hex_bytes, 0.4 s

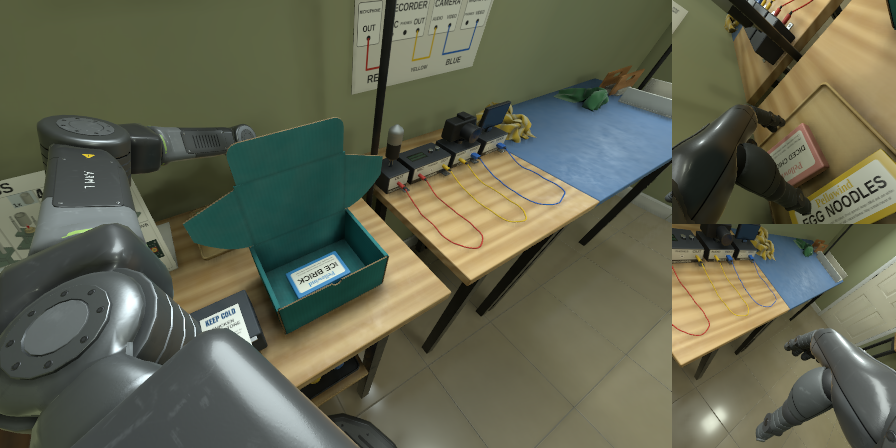R 442 249 239, 0 100 -1, 61 1 79, 96, tips 15 -12 123, 21 106 124, 4 106 125, -13 107 122, -28 104 102. L -154 530 656, -8 98 15, -89 0 -46, 96, tips 15 10 124, 24 -104 125, 6 -104 125, -10 -40 66, -22 -39 60. Base. Head 37 46. Camera 594, 0 73 69, 100 0 0

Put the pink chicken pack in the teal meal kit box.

8097E77F48008008000008008008008008008008008008008008008008008008008018147F98008008000008008008008008008008008008008008008008008008008138087DE800800
